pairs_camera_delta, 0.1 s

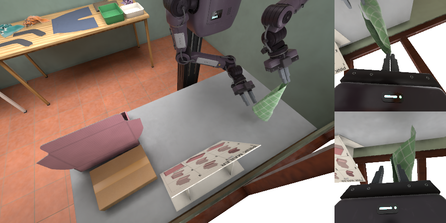R 488 -52 890, 37 91 -19, 93 -33 18, 37. L 536 -142 690, 50 79 34, 86 -44 -24, 2. Base. Camera 885, -4 -56 -83

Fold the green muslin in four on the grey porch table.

R: position x=+7 y=+17 z=-2 rotation rx=+0.0 ry=-0.3 rz=-0.4 grip=-6 | L: position x=+0 y=+0 z=+0 rotation rx=+0.0 ry=+0.0 rz=-0.1 grip=-2
